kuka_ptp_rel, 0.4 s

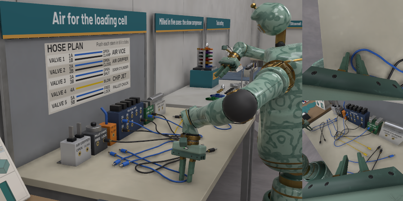R joints 123 101 -100 103 -77 86 -79, 433 -442 267, 44 62 -64, 81 -58 0, 28. L joints 70 82 -87 130 88 -96 -19, 346 398 14, 4 21 -98, 98 -20 0, 20. Torso joints 274. Base. Camera -22 1547 532, 39 -90 -20, -92 -40 0

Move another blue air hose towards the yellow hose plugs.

L: PTP_REL {A1 -0.03, A2 -0.01, A3 -0.04, A4 0.15, A5 -0.01, A6 -0.10, A7 0.16}
L: GRIP(4.6)
